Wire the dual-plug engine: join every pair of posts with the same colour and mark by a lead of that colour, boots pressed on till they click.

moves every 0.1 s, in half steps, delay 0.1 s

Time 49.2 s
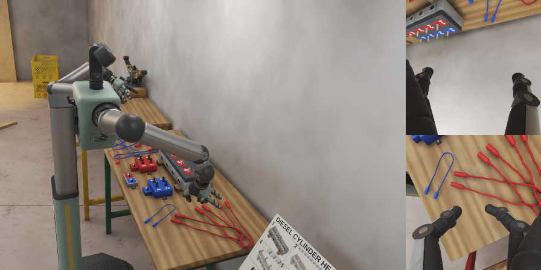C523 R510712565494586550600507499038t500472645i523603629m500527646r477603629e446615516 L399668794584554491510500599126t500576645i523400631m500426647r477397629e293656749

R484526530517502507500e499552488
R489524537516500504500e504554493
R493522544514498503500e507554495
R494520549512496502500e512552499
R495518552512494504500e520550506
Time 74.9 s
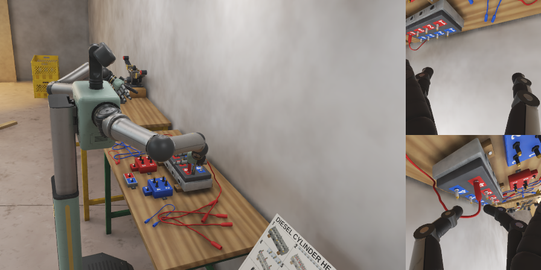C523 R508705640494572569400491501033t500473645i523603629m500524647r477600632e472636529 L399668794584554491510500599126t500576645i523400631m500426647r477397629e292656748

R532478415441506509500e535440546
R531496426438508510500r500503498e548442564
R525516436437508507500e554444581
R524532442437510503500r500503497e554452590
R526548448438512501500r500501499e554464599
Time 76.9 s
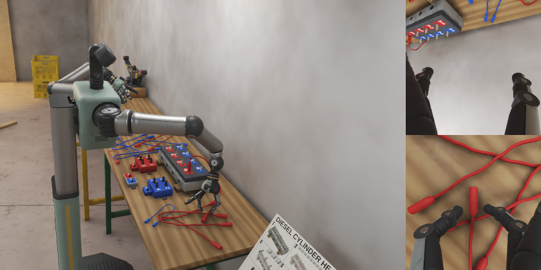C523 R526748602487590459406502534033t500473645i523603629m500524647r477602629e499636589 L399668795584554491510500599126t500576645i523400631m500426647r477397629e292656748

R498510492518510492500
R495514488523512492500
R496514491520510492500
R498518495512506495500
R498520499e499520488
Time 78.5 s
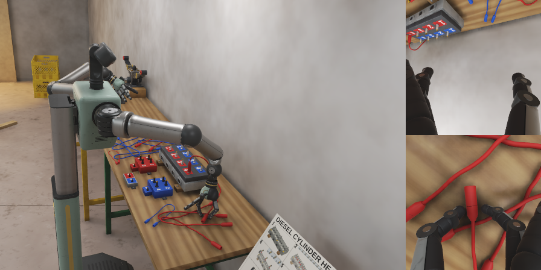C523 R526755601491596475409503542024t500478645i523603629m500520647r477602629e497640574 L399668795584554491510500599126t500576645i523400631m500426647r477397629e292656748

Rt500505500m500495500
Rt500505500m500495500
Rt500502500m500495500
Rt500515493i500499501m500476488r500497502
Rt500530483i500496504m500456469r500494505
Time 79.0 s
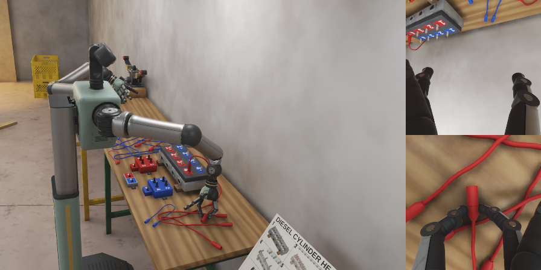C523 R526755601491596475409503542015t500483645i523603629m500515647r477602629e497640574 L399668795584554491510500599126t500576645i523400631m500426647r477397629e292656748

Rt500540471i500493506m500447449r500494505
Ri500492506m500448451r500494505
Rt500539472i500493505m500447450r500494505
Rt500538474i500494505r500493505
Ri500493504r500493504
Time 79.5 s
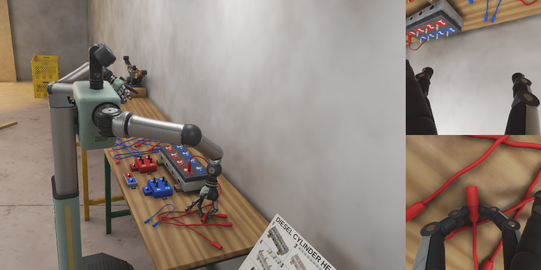C523 R526755601491596475409503542010t500486643i523594636m500513646r477595635e497640574 L399668795584554491510500599126t500576645i523400631m500426647r477397629e292656748

Ri500493504r500493504
R497486501i500493504r500493504
R495460504502500501500i500493504r500493504
R492428507505500498500i500493504r500493504
R487400511510502494500
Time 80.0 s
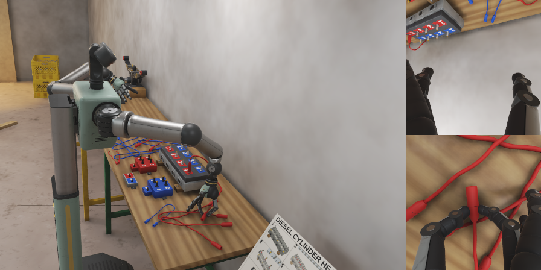C523 R525752602491596475409502542010t500486643i523585642m500513646r477585642e497638573 L399668795584554491510500599126t500576645i523400631m500426647r477397629e292656748

R486384513514502494500t500537475m500446449r500496502
R486380513515502492500e470438441
R484378517519502490500e465430447
R482382520520504488500e461440445
R478388529521504486500e461460445
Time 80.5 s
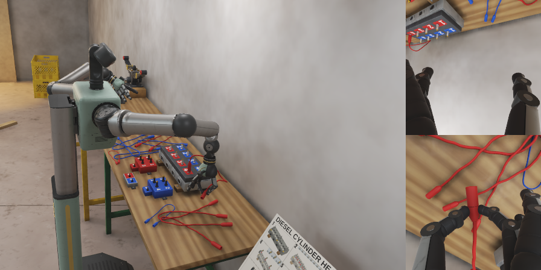C523 R522721606498599489410503543010t500486643i523580645m500513646r477579645e489622557 L399668795584554491510500599126t500576645i523400631m500426647r477397629e292656748

R468394539523502483500e459458453
R455410555523500478500e464462465
R443430574523496478500e476472481
R438460587524492481500e492486498
R440488595524490485500
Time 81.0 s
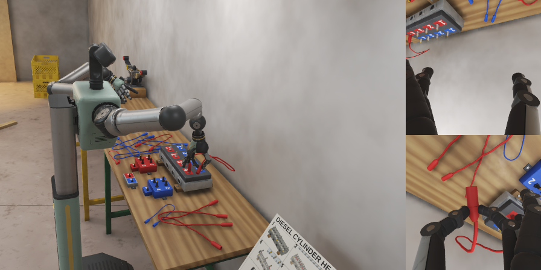C523 R512695621516598510411510545010t500486643i523580645m500513646r477579645e479611546 L399668794584554491510500599126t500576645i523400631m500426647r477397629e293656748

R443510599526490489500
R447528599527490492500
R451538601529492493500
R453544602531496494500
R451544601532498490500
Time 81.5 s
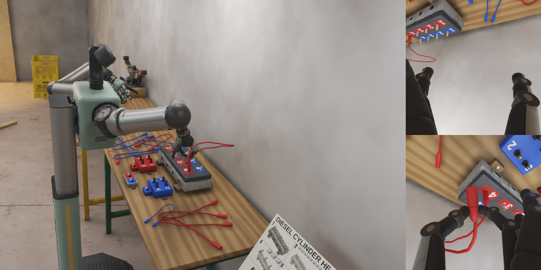C523 R498698649526591533409511541010t500486643i523580645m500513646r477579645e485613554 L399668795584554491510500599126t500576645i523400631m500426647r477397629e293656749

R449542600536500488500e538542568
R440536595540504485500
R429530591541508483500
R418520581541510483500
R407512573540510485500
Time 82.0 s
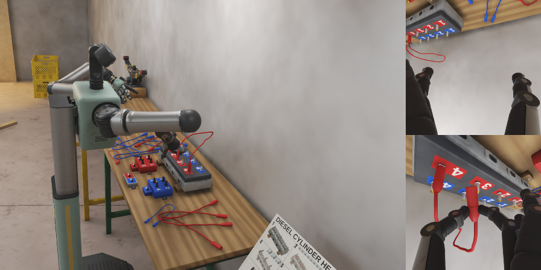C523 R483708677537571559412508546010t500486643i523580645m500513646r477579645e496626576 L399668795584554491510500599126t500576645i523400631m500426647r477397629e292656749

R414504556532508487500e509610607
R434498539522504493500e494638558
R451494528514502499500e483642516
R462496520510502498500e478606511
R460496520511502497500e481564531
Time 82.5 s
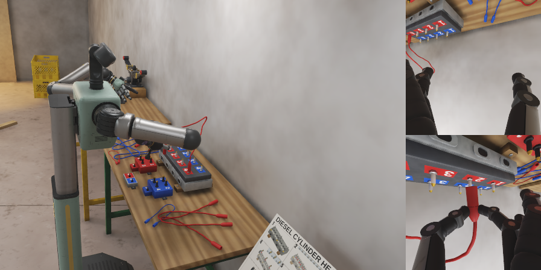C523 R464710692546552572415502553010t500486643i523580645m500513646r477579645e497658595 L399668795584554491510500599126t500576645i523400631m500426647r477397629e292656748

R452498531511502497500e482544554
R433506557510502498500
R420512577511502497500t500537476i500499500m500446448r500499500
R415516586509502496500e448536631
R423524588508504493500e442516630
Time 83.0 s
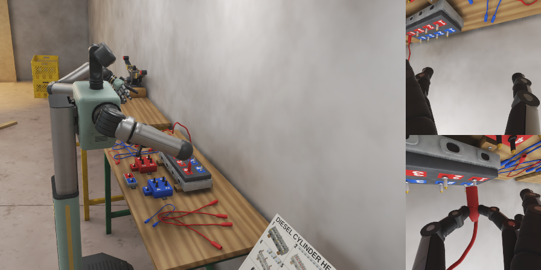C523 R449711705549544575417499555010t500486643i523579645m500513646r477578645e489675613 L399668795584554491510500599126t500576645i523400631m500426647r477397629e292656749

R441544582508504493500e444482631
R460556571508502493500
R484552546506502497500
R502540522503500499500
R507520504
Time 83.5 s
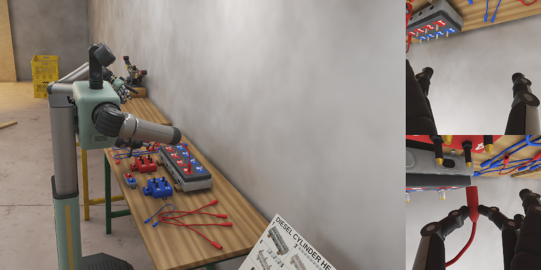C523 R436723726554535576419500558010t500486643i523579645m500513646r477578645e474671644 L399668795584554491510500599126t500576645i523400631m500426647r477397629e293656748

hold
hold
R497498496
hold
hold
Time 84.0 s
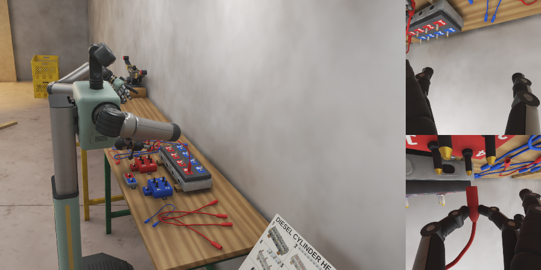C523 R437726727554535576418500558010t500486643i523579645m500513646r477578645e474668647 L399668795584554491510500599126t500576645i523400631m500426647r477397629e293656748

hold
R503510499
R506520501
R504520500
R501518498
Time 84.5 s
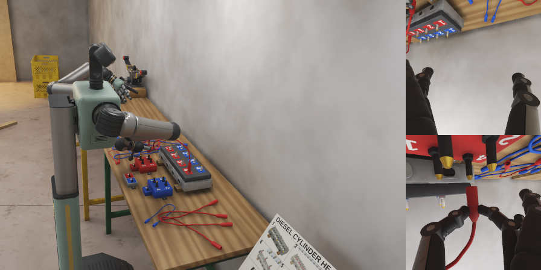C523 R437728727554535576418500558010t500486643i523579645m500513646r477578645e473667648 L399668795584554491510500599126t500576645i523400631m500426647r477397629e292656748

R499516497
R499514497
R499508497497500501500i500499500m500446446
hold
R499498497500500500500
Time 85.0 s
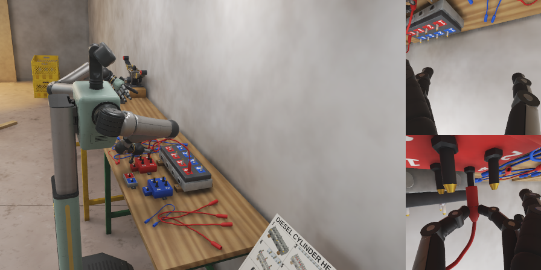C523 R438732727554536576418500558010t500486643i523578645m500513646r477578645e471666650 L399668795584554491510500599126t500576645i523400631m500426647r477397629e292656748

hold
R499500497
R499508497
R499518497
R499524497
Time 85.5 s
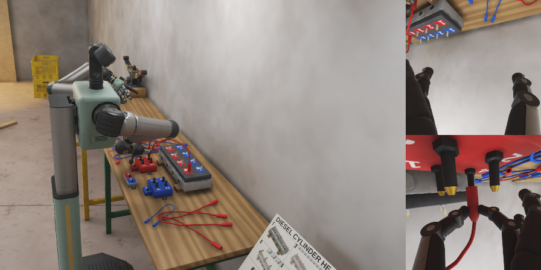C523 R438733727554536576418500558010t500486643i523578645m500513646r477578645e471666651 L399668795584554491510500599126t500576645i523400631m500426647r477397629e292656748

R499530497
R498528499
R499534497t500538474m500447451
R500526500
hold
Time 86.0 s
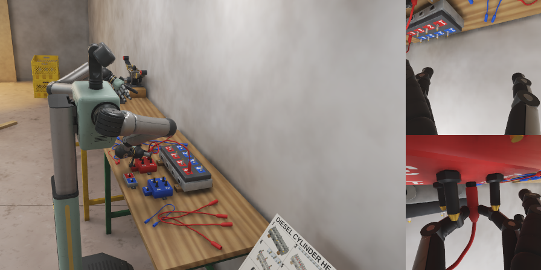C523 R438738727554535576419500558010t500486643i523578645m500513646r477578645e468665654 L399668794584554491510500599126t500576645i523400631m500426647r477397629e293656749

R498516499
R498512499
hold
hold
hold
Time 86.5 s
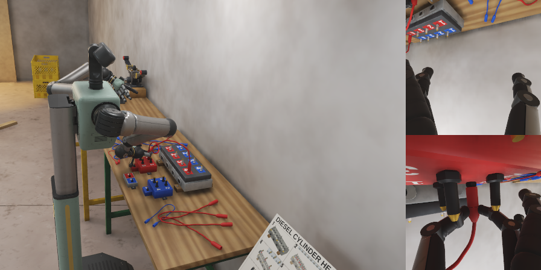C523 R438738727554535576419500558010t500486643i523578645m500513646r477578645e468665654 L399668795584554491510500599126t500576645i523400631m500426647r477397629e293656749

R498506499 L501480498500496504500t500498500i500497498m500502500
R498500499t500530482m500455466 L503472499500492509500t500495500m500505500e503472515
R498500499t500511495m500481492 L511520501496486525500t500492500m500508500e503452515
R497498496t500499500m500499500 L519576503486480538500t500490500m500510500e514442530
R487490477m500501500 L522602505473480538500t500489500m500511500
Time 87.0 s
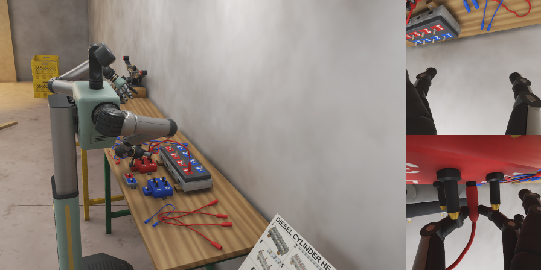C523 R437738727554536576418500558011t500485643i523578645m500513646r477578645e469665653 L401670795576565496502504600119t500570645i523398629m500433647r477397629e293650751

R475478453499500502500 L520604506462480534500t500491500m500511500
R469462422496500507500t500499500 L517594507455480528500t500493500m500511500
R469452402492500514500t500494501i500511494m500507500r500512494 L516586504453478525500t500494500m500511500
R481454404487494529500t500489501i500517491m500510500r500517491 L515578501455474526500t500494500m500511500
R493466433488490532500t500490501m500510500r500518489e550526393 L512572502459474526500t500493499m500511500
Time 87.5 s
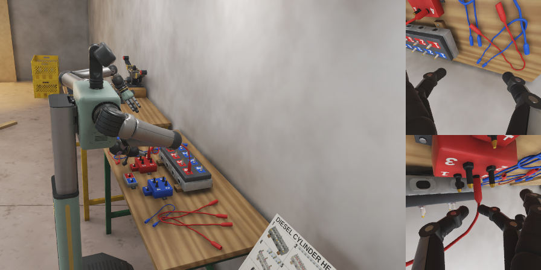C523 R431730710549545574418495557017t500482644i523582643m500517646r477583643e476676639 L406697798557579479477540589092t500558646i523398629m500449647r477397629e305642764

R500484470t500493501i500515490r500512491e523506449 L506542501475484516500t500493499m500511500
Ri500510492r500508493e505500491 L502514501t500492499m500512500
R496498500500498500500r500507494 L496500500t500492500m500512500
Ri500504496 Lt500491500m500512500
Lt500491500m500511500
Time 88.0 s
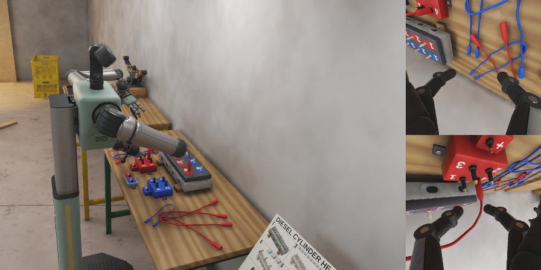C523 R430727704540553574416488554033t500474645i523601631m500525646r477600631e483679625 L407706798552581472464550579066t500548645i523398629m500465647r477397629e312641771

Lt500491500m500505500
Lt500491500m500505500
R501500498 L502498496t500490500
R501500498 L502498496t500489500
Lt500498500m500503500
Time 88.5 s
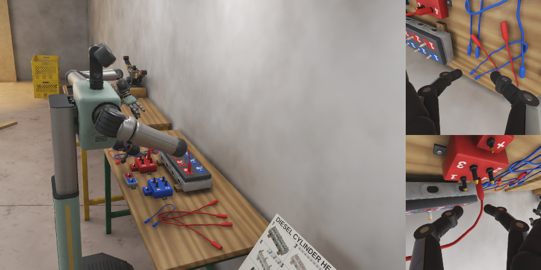C523 R431727704540553574416488554033t500474645i523602629m500525646r477602629e483678625 L407705798552581472464550579044t500536645i523398629m500474647r477397629e312641771

R499500497 Lt500489497i500503502m500518494r500502502
Lt500498500i500499500m500500499r500501500
L499498497t500495500m500497500
R502498496497494501500 L501504498501500503500t500498501i500498499r500499499
R507494495494484503500 L503516499501498507500r500498498
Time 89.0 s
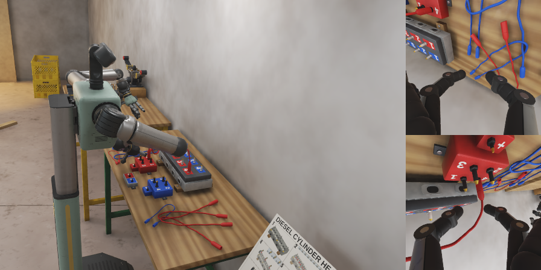C523 R431727704540553575416488553033t500474645i523602629m500525646r477602629e483678625 L407705798551581473464549579033t500529645i523398629m500478646r477401632e313641771

R515482492486472506500e539438469 L509540500495494518500t500498500
R523464492477458506500e551424443 L514570503488488532500r500496496
R529438488475452505500e547394446 L517586502481480540500r500496496
R533408486475456500500e538368463 L517584502478476541500r500497498
R530388482477468497500e521358477 L512570502480476542500
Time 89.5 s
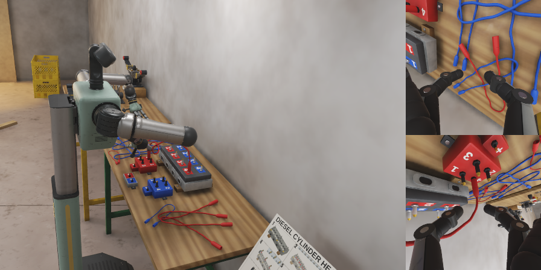C523 R436717702513567573403491525033t500474645i523602629m500525646r477602629e494659615 L410722799533589467444546568034t500527645i523397629m500476646r477401632e326641778

R526378482483480493500e509360480 L509558500487478545500r500496497
R529384470488486493500e502380458 L505550498496484550500r500498498
R541392454487488495500e501404421 L507542495504490552500
R554410436483488498500e498430393 L508542493506492553500e636500509
R566430419481488497500 L507546495504490552500r500498498e653494498
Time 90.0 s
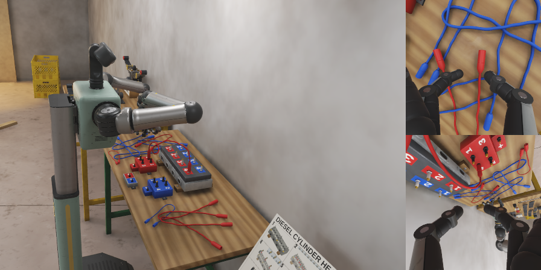C523 R445686694504577563400498508033t500474645i523602629m500525646r477602629e497625603 L412738800497593464418519554034t500527645i523397629m500476646r477399631e355644786

R569450410480488499500 L504544500504490539500e628500489
R571466406482488500500 L500546500503494520500e579512488
R569480405482488500500 L496534500e537512495
R567492400480488499500e469506393 L494516499
R569498401480490499500e467502410 L497500496
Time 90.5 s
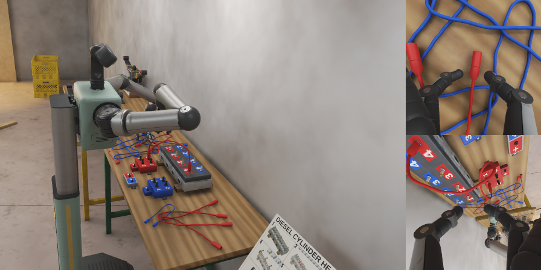C523 R465677669498587549400500496033t500474645i523602629m500525646r477602629e493619568 L413749800477591464413497549034t500527645i523397629m500476646r477399631e381645785

R574504399480490499500e463498421
R574506399480490499500e459486433
R574508399479490498500e460476443
R572510400480490496500e460468456
R569512401480490496500e462464464
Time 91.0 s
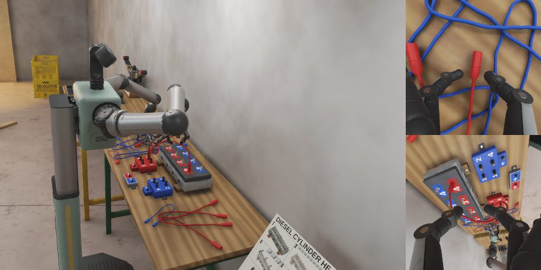C523 R484678641495594532401500486033t500474645i523602629m500525646r477602629e482617546 L413749800477591465413498550034t500527645i523397629m500476646r477399631e381645785

R570514399480490496500e466462475
R573516398480490496500e470462484
R573516398480490494500e480474491
R574518399480490494500e491490495
R572520400479490493500e495486502
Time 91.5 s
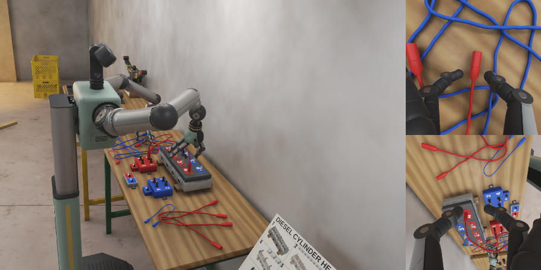C523 R503683614496599516403500476033t500474645i523602629m500525646r477602629e472609538 L413749800477591464413498550034t500527645i523397629m500476646r477399631e381645785

R573520398479490493500e497486505
R563516411481492492500e501490507
R543512437488494493500e502492508
R525506461491496495500
hold
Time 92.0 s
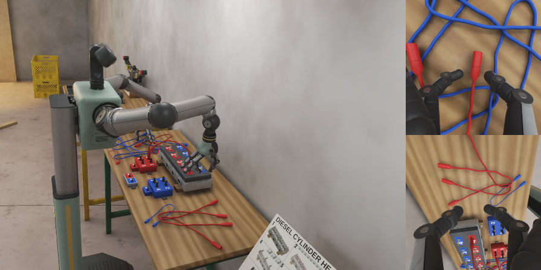C523 R519687592499600502405500469033t500474645i523602629m500525646r477602629e470607537 L413749800477591465413498550034t500527645i523397629m500476646r477399631e381645785

R500500496
R498500499
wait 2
L498498499
R496498500 L496498500
hold
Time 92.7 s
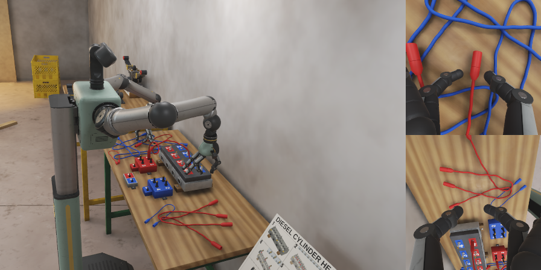C523 R520688591500600500405500468033t500474645i523602629m500525646r477602629e471607537 L413749800477591465413498550034t500527645i523397629m500476646r477399631e381645785

hold
hold
L495504497505490498500
L493512496512482495500
L492514498514478494500
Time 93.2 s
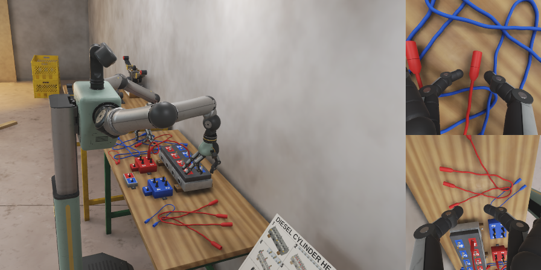C523 R520688591500600500405500468033t500474645i523602629m500525646r477602629e471607537 L412750800480592466411497545034t500527645i523397629m500476646r477399631e379645785

R496498500 L495512497513478493500
L497516496507486495500
L499520497
L501516498
L500512500
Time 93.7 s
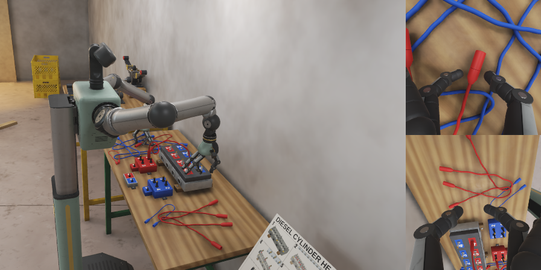C523 R519688591500600500405500468033t500474645i523602629m500525646r477602629e471607538 L412755799487595471406497534034t500527645i523397629m500476646r477399631e369646786

Lr500497497
Lr500496496
L496498498t500498500m500501500r500498498
Lt500495500m500504500
hold
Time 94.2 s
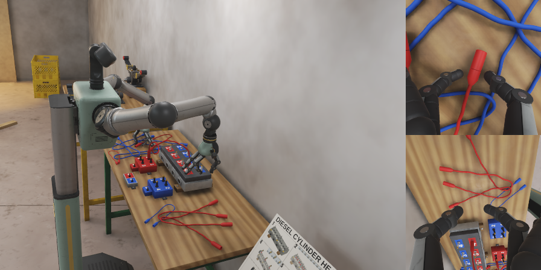C523 R519688591500600500405500468033t500474645i523602629m500525646r477602629e471607537 L411756799487595471406498534033t500526645i523397629m500476646r477399630e369646786

Lt500495500m500504500
Lt500495500m500504500
Lt500495500m500504500
Lt500495500m500504500
Lt500495500m500504500
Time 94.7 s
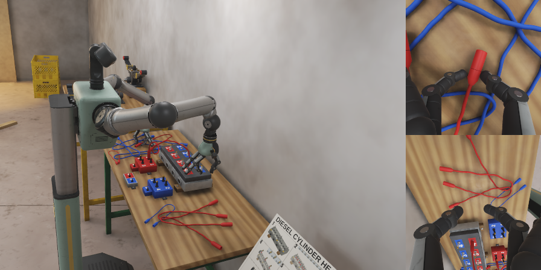C523 R520688591500600500405500468033t500474645i523602629m500525646r477602629e471607538 L412756799487595471406498534020t500519645i523397629m500482646r477399631e369646786

Lt500495500m500504500
Lt500499500m500499500
Lt500484493i500502501m500524489r500501500
Lt500468482i500504504m500545470r500503502
Lt500459471i500506505m500554451r500506505
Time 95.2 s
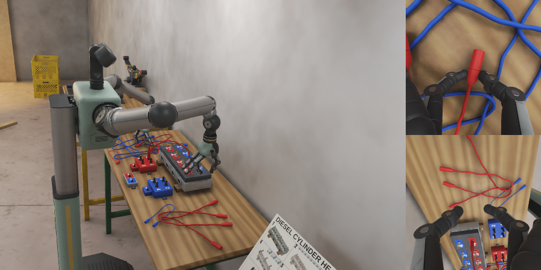C523 R520688591500600500405500468033t500474645i523602629m500525646r477602629e471607538 L412756799487595471406498534013t500515645i523399630m500485646r477400631e369646786

Li500506505m500553452r500507505
Li500506505r500506505
Lt500462472i500506505m500553453r500506504
Li500507505r500504503
hold
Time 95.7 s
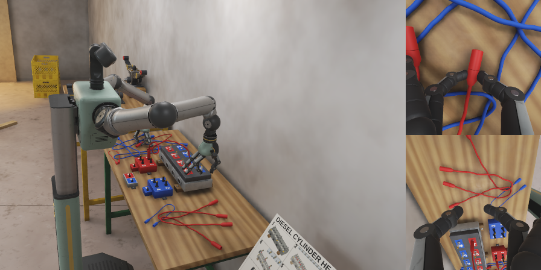C523 R520688591500600500405500468033t500474645i523602629m500525646r477602629e471607538 L412756799488595471406498534010t500513643i523406637m500485645r477408638e369646786

hold
Li500504502r500503502
Li500504503
hold
Li500505503
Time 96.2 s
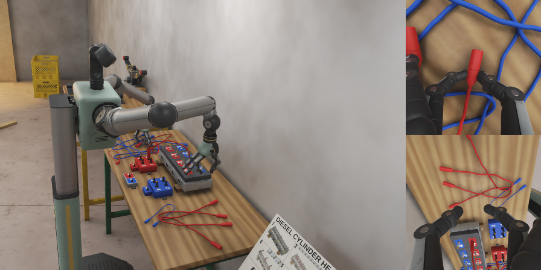C523 R520688591500600500405500468033t500474645i523602629m500525646r477602629e471607538 L412756800488595471406498534010t500513643i523412640m500485645r477408638e369646786

Li500500499
L501496498
L504474502i500501501r500502501
L509444505i500507504
L513410509501500498500
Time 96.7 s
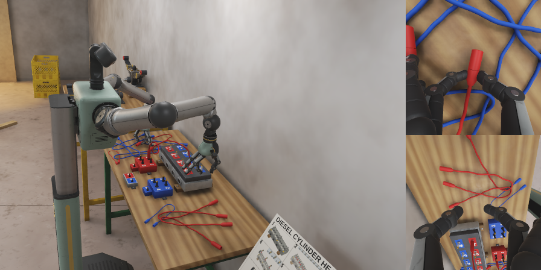C523 R520688591500600500405500468033t500474645i523602629m500525646r477602629e471607538 L412753800487595471406498534010t500513643i523412640m500485645r477412641e369646786

L517386511502500496500i500501500r500503502e491446500
L518380514501498494500i500501500r500503502e488444501
L519382515499496488500i500501500e483446498
L518388514498492474500i500503501r500501500e450460496
L516390513498488458500i500504502e411484493
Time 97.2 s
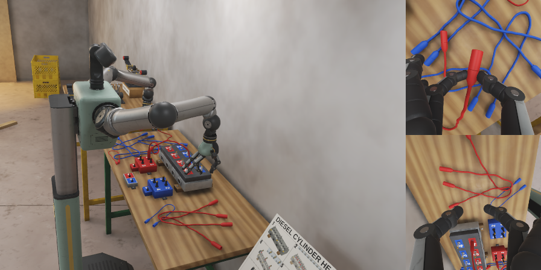C523 R520688591500600500405500468033t500474645i523602629m500525646r477602629e471607537 L418723804496596471405506532010t500513643i523419644m500485645r477415643e364633787

L508402511496484448500
L506414510495484445500r500503501
L508410511495484445500
L510396512494486447500i500501500r500504502
L512386511495490450500r500505502
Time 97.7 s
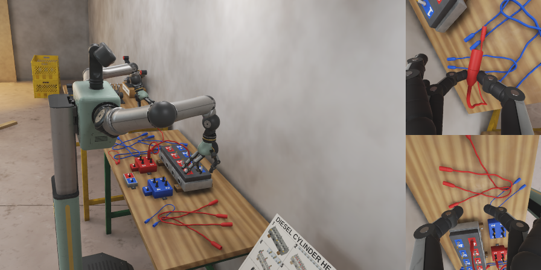C523 R519688591500600500405500468033t500474645i523602629m500525646r477602629e471607537 L422696807546584471416551517010t500513643i523422645m500485645r477418643e335638782

L515380510497492451500
L515376510499494454500e466512484
L514378512501494460500e475498491
L515380510503496465500
L517376511506498467500
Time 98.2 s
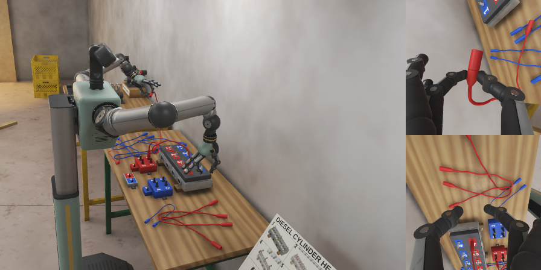C523 R519688591500600500405500468033t500474645i523602629m500525646r477602629e471607538 L426663811577558474443581512010t500513643i523423645m500485645r477422645e324644777

L517376511507498470500
L517378511508500472500
L516376508510500473500
L514376503509500475500
L502378488510504476500
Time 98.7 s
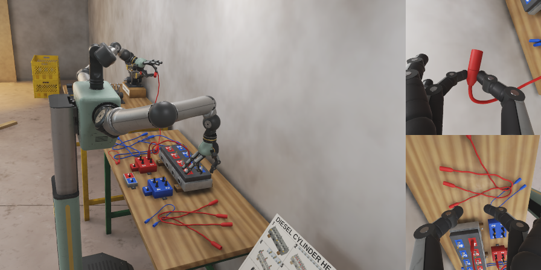C523 R520688591500600500405500468033t500474645i523602629m500525646r477602629e471607538 L431630815590537478466592517010t500513643i523423645m500485645r477422645e326640779

L492384468513508475500
L473406440514514478500
L456438413515520485500
L448480398514522494500
L454518391515522501500
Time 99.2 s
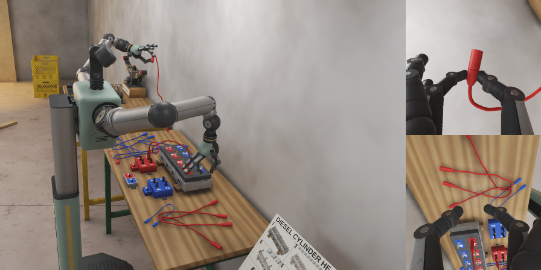C523 R520688591500600500405500468033t500474645i523602629m500525646r477602629e471607538 L426606801592524470486594532010t500513643i523422645m500485645r477422645e326638779

L466548394520524509500e455520478
L481566399523524517500e457500475
L500582407522524527500e478482486
L515592417521524534500e500468500
L529588434532518526500e502468501
